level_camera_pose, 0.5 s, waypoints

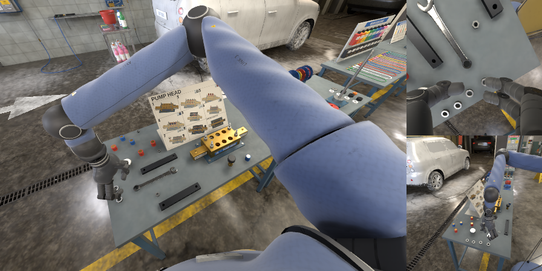R -345 621 303, 1 100 0, -10 0 -99, 36, tips 0 -30 159, 15 29 160, -15 28 160. Base. Head -15 46. Camera 697, 0 72 69, 100 0 0
R414655326501600500490500401036t500500500i500500500m500500500 B500500500 E500500

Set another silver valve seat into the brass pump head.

R404659319500600500485500401036 E498497
